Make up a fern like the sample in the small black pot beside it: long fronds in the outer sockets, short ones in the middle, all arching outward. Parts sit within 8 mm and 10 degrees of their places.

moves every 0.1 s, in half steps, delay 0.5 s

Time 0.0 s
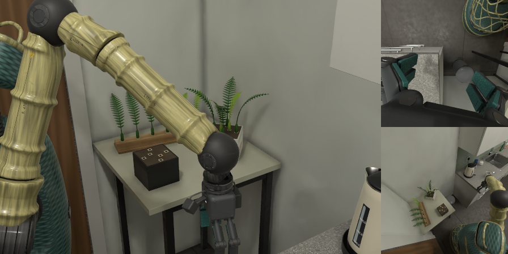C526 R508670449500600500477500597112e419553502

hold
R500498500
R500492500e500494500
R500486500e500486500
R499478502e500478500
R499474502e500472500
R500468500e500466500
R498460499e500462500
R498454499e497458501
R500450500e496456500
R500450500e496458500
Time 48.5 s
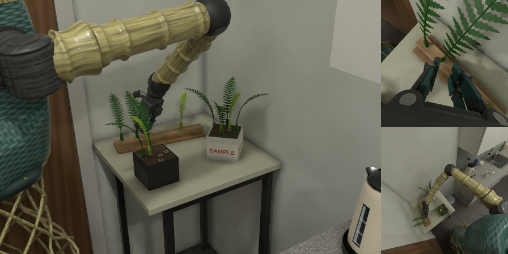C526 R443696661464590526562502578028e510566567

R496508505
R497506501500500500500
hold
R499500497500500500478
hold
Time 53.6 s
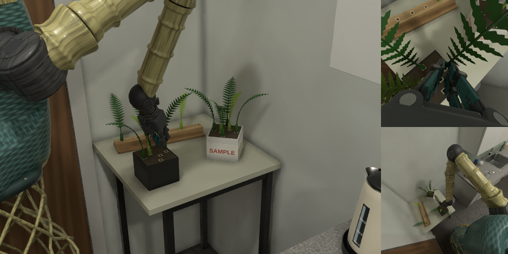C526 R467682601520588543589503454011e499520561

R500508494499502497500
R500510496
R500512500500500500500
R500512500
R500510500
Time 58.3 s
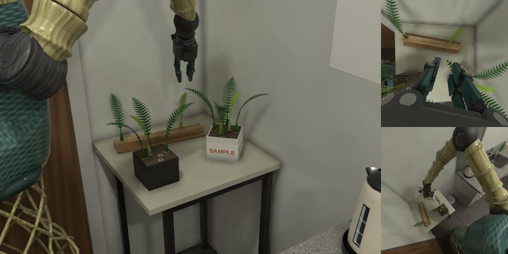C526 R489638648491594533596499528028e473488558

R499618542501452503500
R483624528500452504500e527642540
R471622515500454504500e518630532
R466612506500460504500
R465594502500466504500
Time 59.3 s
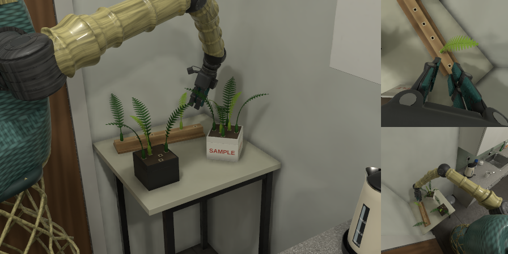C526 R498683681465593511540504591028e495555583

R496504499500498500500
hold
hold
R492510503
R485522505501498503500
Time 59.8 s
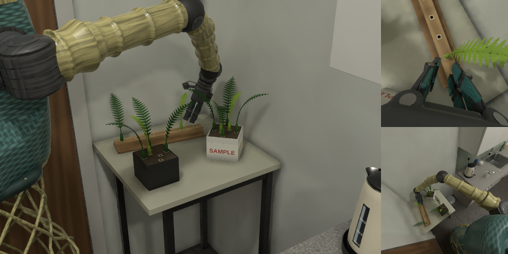C526 R492697681462592504524506597028e492568587

R479530505
R481532506
R484528502
R489518500500500500494
R494508500
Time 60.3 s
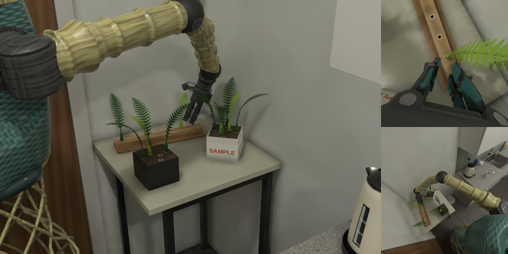C526 R491698681462592504523506597028e492569588

R496504500
hold
R498500499500500500478
R500500500
hold
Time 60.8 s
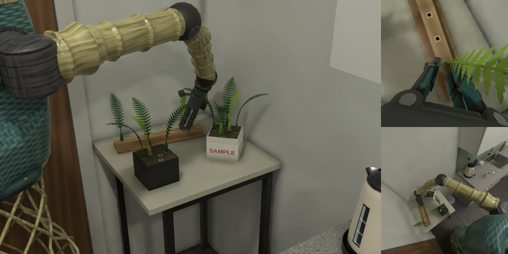C526 R487706682460592504522506597024e490575590

hold
R500496500
R500490500
R499480502e507488494
R499468502
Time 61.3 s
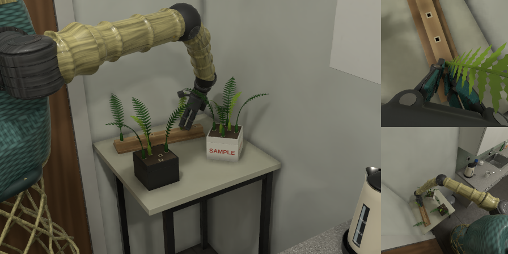C526 R486706682460592504522506597011e490576590

R501466503
R501470503
R498484499
hold
hold
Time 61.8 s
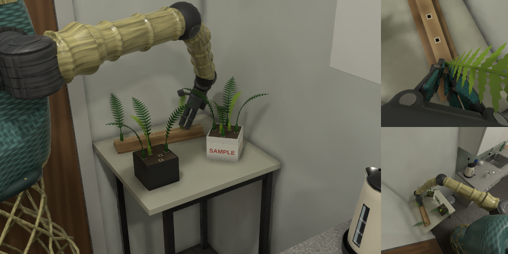C526 R486704682460592504522506597011e490574589

hold
R494490500500502496500
R485478499497504492500
R476458495495506485500
R466440487493510480500
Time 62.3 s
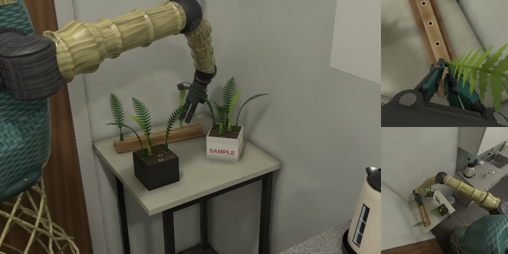C526 R486698682460592504522506597011e491570588

R456420475490518477500
R451410460488524476500
R456410442489530479500e423354501
R460416425491534484500e428364487
R469424413493536489500e438374472
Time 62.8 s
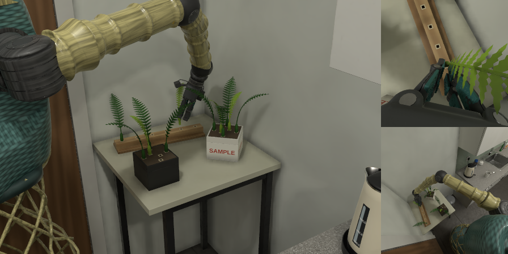C526 R484694682466594503525506597011e488561590

R475434403497538492500e448388461
R478442395500538496500
R482452390503540499500
R483462388506542502500
R486472385507544503500
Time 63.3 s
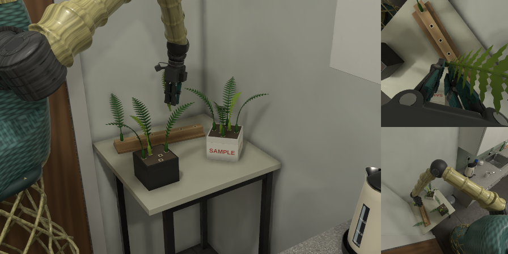C526 R472671669486599501550506587011e469522591

R487484384507546503500
R487496384509546504500
R489514389511544504500
R490534398511544506500
R495556412512542507500
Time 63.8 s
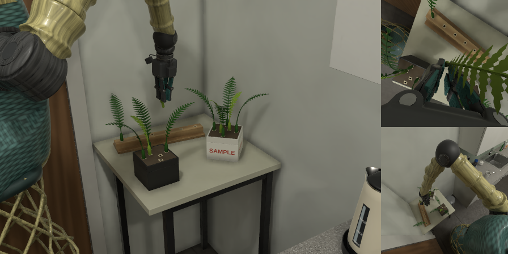C526 R467657640492599507578502562011e459495577

R498572426515536506500e612564470
R499578442516530504500
R500576455514524503500
R501564468512518502500
R502550479510514502500
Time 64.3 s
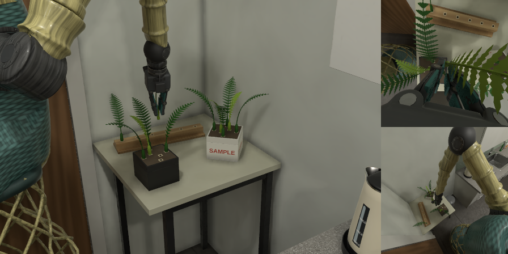C526 R464658609494598521597501523011e467487562

R501534487506508500500
R500520494504504501500
R501508498502502501500
R499504497
hold
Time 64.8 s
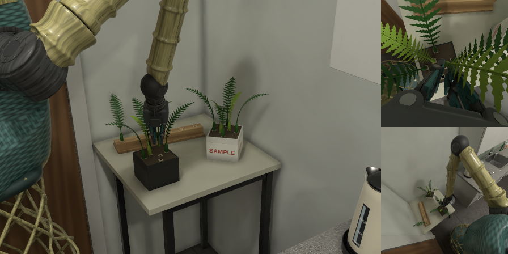C526 R464677594498594534600504497011e496508555

hold
hold
R500502500
R498506499501502498500
R498510499
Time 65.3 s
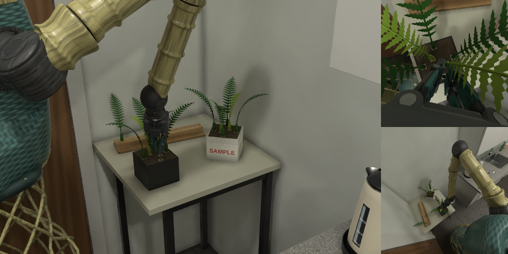C526 R464683592499593538600505493011e503517552

R498510499
R500510500
R500510500e498508512
R498512499e498508512
R498512499e501512509
R498512499e502512505
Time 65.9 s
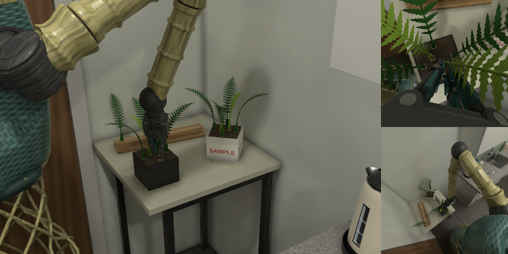C526 R464684592500593538600504492011e504518553

R498510499e503510503
R498510499e506512502
R498510499e505510504
R498512499e505512504
R498508499e501508503
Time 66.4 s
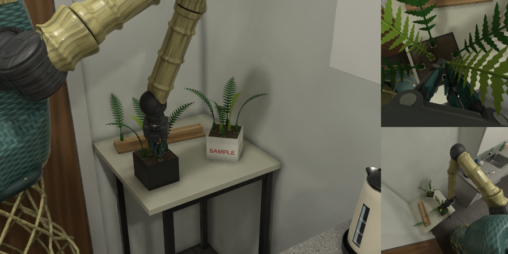C526 R464688592500592538600504492011e504521555

R500500500
hold
R498500499
hold
hold
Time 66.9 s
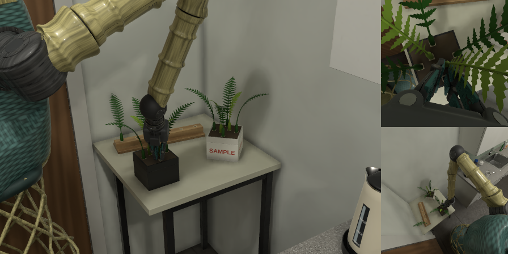C526 R464690592500592539600503492011e506525556

hold
R498500499497500501510
R498500499497500501507
hold
hold
R500498500
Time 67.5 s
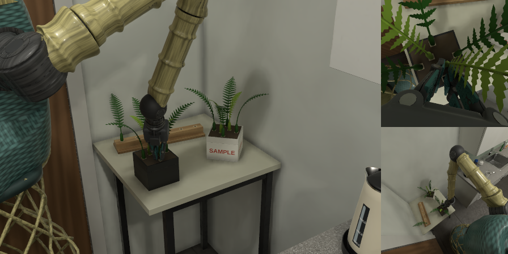C526 R464690592500592538600504492011e505524556

R500490496
R498480489
R497466480500498500500
R498456471499496502510
R498450461496486505500
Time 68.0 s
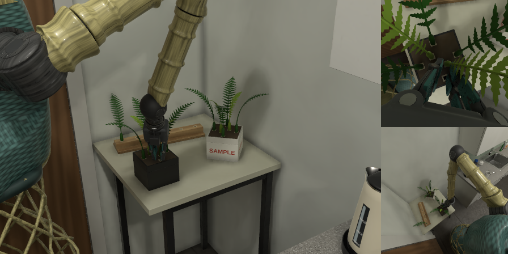C526 R464690592499593537600504492018e505524556

R500446455491476507500
R501434453490466509500
R500422460490458509500
R500418477493456508500
R500422500495456507500
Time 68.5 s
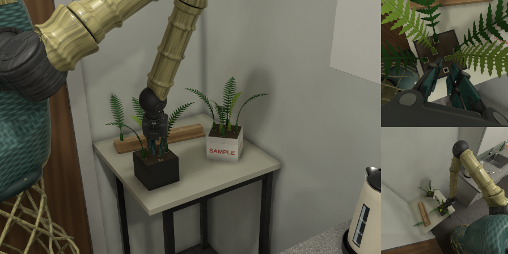C526 R464682586497593537600505494028e505517550

R499428530500454506500
R498434555502454505500
R499444581505452504500e505496482
R500456603507450505500e524522498
R499474615509452505500e534546524
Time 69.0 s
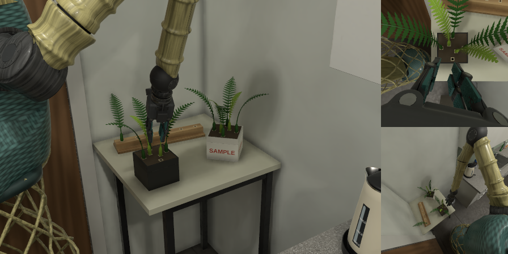C526 R464662577480594526595513529028e499496531

R498490623511452506500e537562542
R495506625511452506500
R492518623509454505500
R489532618508452507500
R486544615508452507500
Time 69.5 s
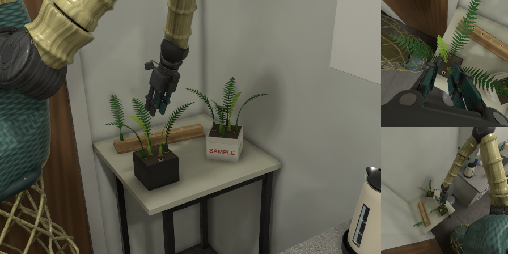C526 R463647597466592517572514568028e497491524

R482558609508452507500e515614591
R476568602508450507500
R470578591507450511500
R462584582506448513500
R452590570503450514500
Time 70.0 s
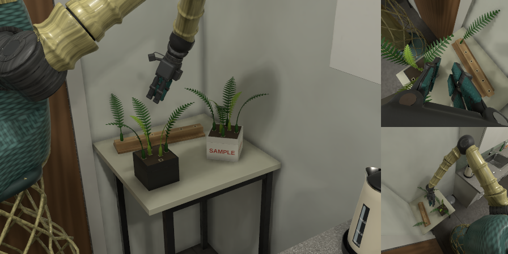C526 R461651630454589505533511594028e505511543

R444594558500452517500e458638587
R437596542497454520500
R431596529495456524500
R426586519491462524500
R428574509490468522500
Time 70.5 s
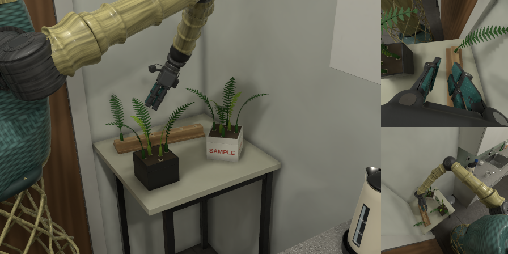C526 R454671656448584485484507598028e504543569

R440558501489476517500
R452544497490482515500e448578525
R467528496494488511500e466558515
R478518496495494507500e477532509
Re489514507
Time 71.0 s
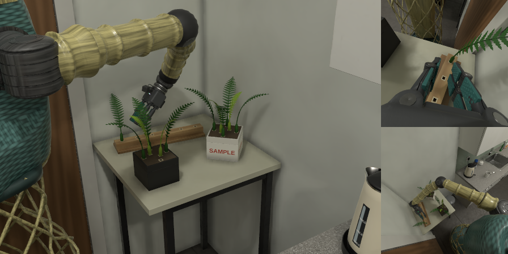C526 R436695665442570457445505583028e487581592

hold
R500498500
hold
R498500499
R493500495
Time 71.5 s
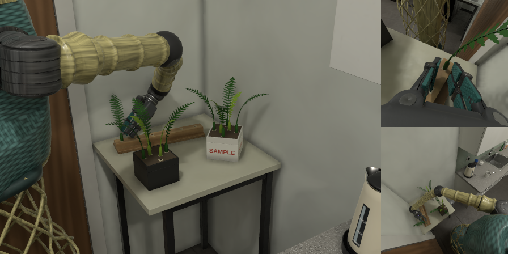C526 R426704664441560445434504575028e475599598

R485500490500498500500
R478500485501498503500
R473502481
R477502481
R482500485500500500494
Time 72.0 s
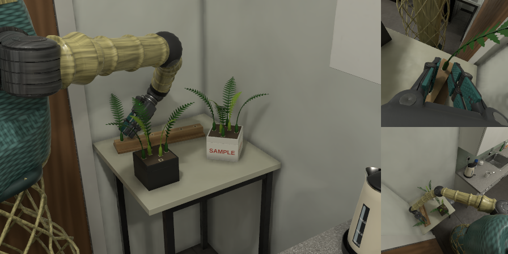C526 R426704664441560445434504575028e474599599

R490500492
R495500496
hold
hold
R499500502500500500478
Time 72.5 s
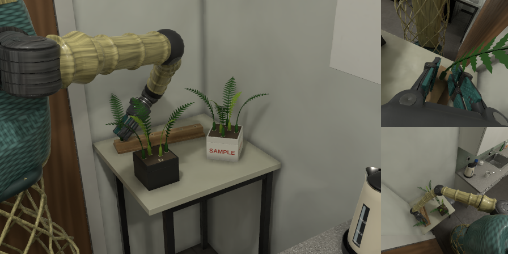C526 R420704660441559445433503574028e476597598

hold
hold
hold
hold
R500494500
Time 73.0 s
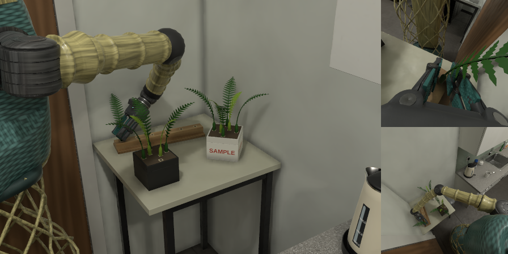C526 R419704659441559445433503574019e477596598

R500486500
R500474500
R499466502
R499468502
R500478500e508488497
R502488501e505498498
Re503502497
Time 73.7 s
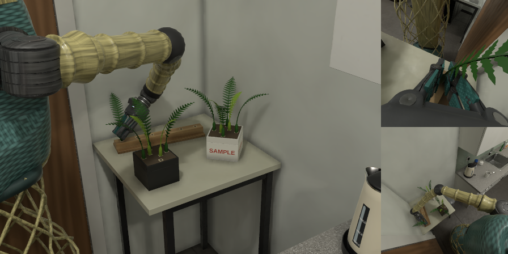C526 R419703659441559445433503574012e477595598

hold
hold
R499492497500506500500
R498484493500510500500
R500476489502514501500
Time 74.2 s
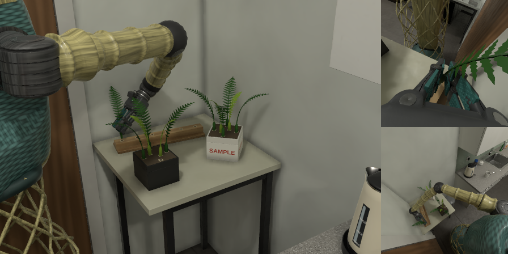C526 R419696659441559445433503574012e479590597

R500470489502520501500
R502466490502522501500
R500468489502522501500
R499466491502524501500
R498462493502526501500
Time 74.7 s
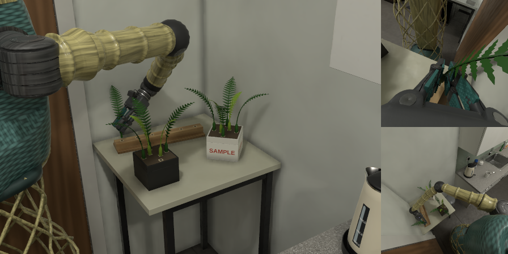C526 R419694658439560447436503577012e481589595

R497454492503532499500
R494448493503538499500e554454443
R491442496503544499500e554450437
R487440499503550499500e547440439
R483442506501552496500e535436447
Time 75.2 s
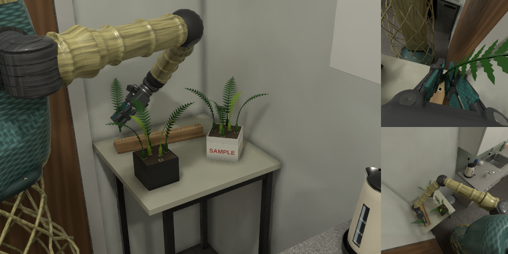C526 R419686656430560462453501588012e493579587

R481446512501554496500
R478454513501554498500
R480460514501554498500
R479468516499552497500
R479476516498552499500
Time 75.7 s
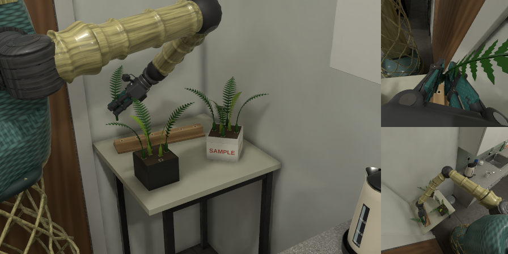C526 R417672654422562491489500599012e506564573

R479484516498554499500
R482488514498554499500
R484494513500554500500
R487502512500552500500
R489508511500552500500e473492531
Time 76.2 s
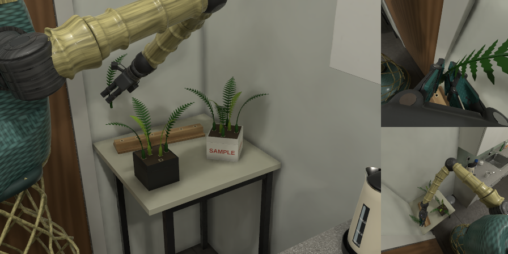C526 R411660658430565529538500592012e508548565

R493512508500554500500e471504536
R493518506500554500500
R496524505500554500500
R501530503500554500500
R506536502503554499500e474554546
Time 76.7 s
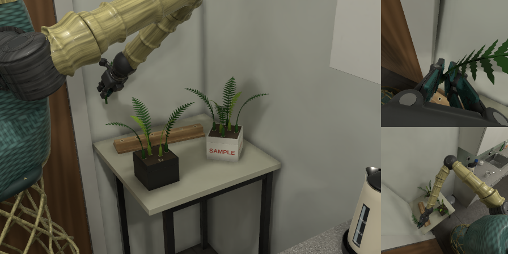C526 R407658661452566558578502562012e503541569

R507542498503554499500e466564551
R510546497503554499500e466568549
R514552497503554499500
R519558494503554499500
R524564492503552497500
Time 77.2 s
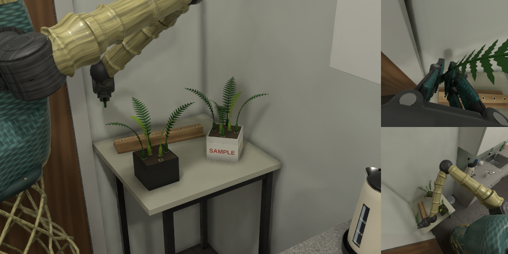C526 R407663663486566574599503516012e497547579

R527568491501552496500e463586535
R527566491501548496500
R525562490501542496500
R523552491501534496500
R520544493499526497500
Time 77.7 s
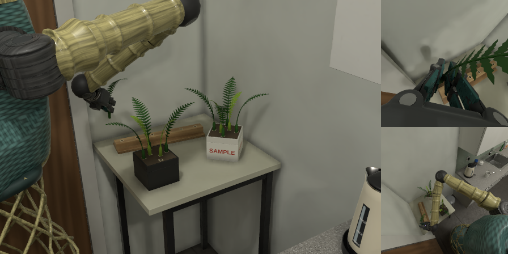C526 R411676662524565572594503467012e489566590

R512530496501516498500
R507516498501508498500
R503508499500504500500
hold
R500500500500502500500
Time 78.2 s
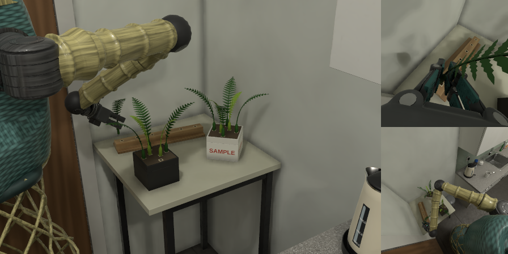C526 R418692659553562557573501431012e482587596

R500500500
hold
hold
R500502500
R499506502
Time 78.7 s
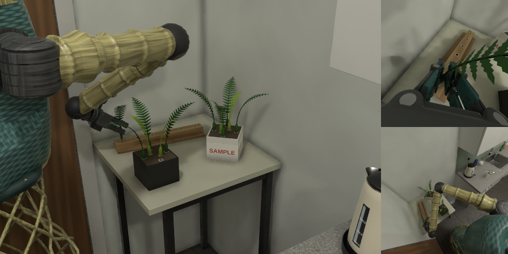C526 R421697659558562552566501425012e480592596

R497510501
R498510499500498500500
R498510499
R501512498
R501512498
R500512500
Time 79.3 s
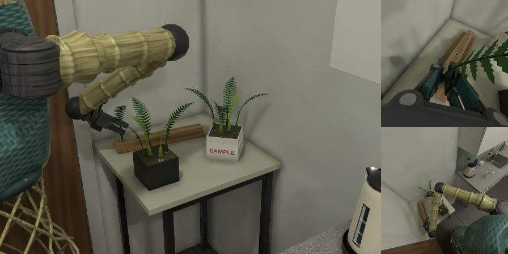C526 R421697659559562552566500425012e480593596

R498512499
R500510500
R500510500
R500510500
R498510499
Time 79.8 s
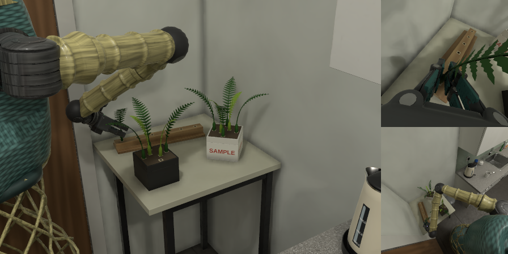C526 R421701659558562553567501425012e480595596

hold
hold
R500500500
hold
hold
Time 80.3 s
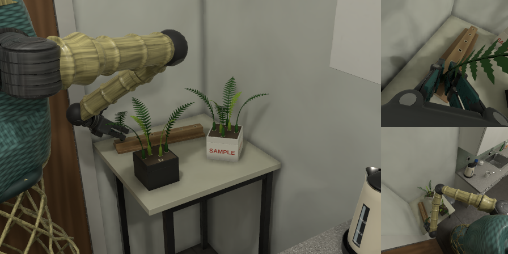C526 R421704659558562552566500425012e479597596

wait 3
R500500500500500500510
R500500500500500500506
hold
hold
R495498496
R485496488
R476494480
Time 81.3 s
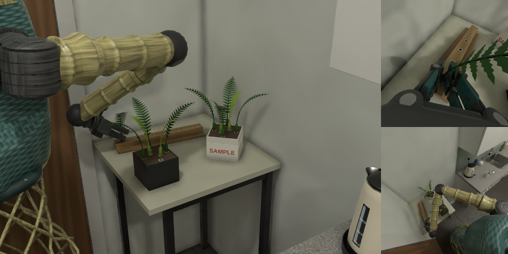C526 R420704659558562552567501425017e479598596

R468494473
R468494473501500498510
R471496476
R480496484500502500500
hold
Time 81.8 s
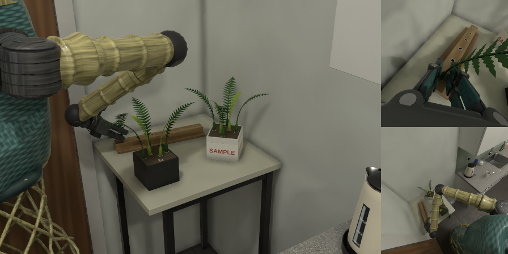C526 R418704657558562552567501425018e479598596

hold
hold
hold
hold
B496500500
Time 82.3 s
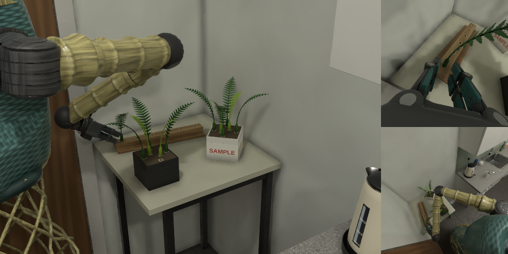C526 R411702651559562552566501425028e476600598

B486500500
B472500500
B459500500
B450500500
B444500500
B443500500
B446500501
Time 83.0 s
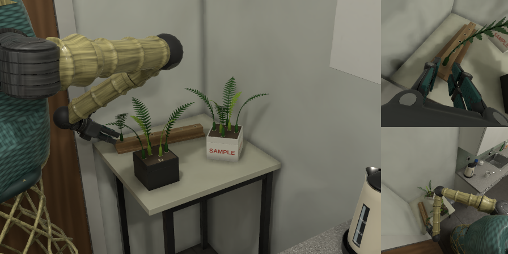C526 R410703650559562552566500425028e474600596

B454500501
B466500500
B480500500
hold
hold
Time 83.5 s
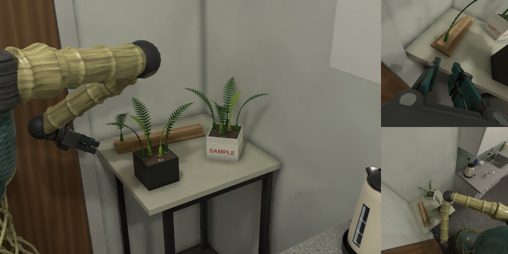C526 R392702628559562552566501425028e456600575

hold
hold
hold
hold
hold
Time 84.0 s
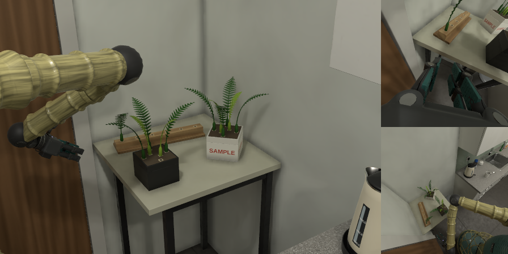C526 R382702617559562552566501425028e446600563

R507498509503500497500
R518492520508500490500
R532490540515500482500
R548490559522500476500
R563496575527500468500e464498523
